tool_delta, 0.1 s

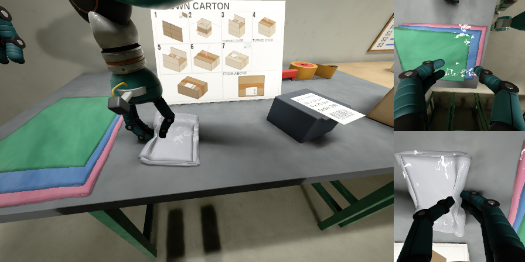R -100 216 247, 9 100 1, -100 9 -3, 8, tips 0 -17 146, 12 8 148, -12 9 148. L -284 44 198, -1 100 0, 13 0 -99, 55, tips 0 37 145, 12 -35 146, -12 -36 146. Base. Head -7 40. Camera 235, 0 65 76, 100 0 0

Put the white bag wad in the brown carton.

R500496503500500500492t500503499i500493499m500492499 L500500500500500500501t500500500i500500500m500500500 B500500500 E501500
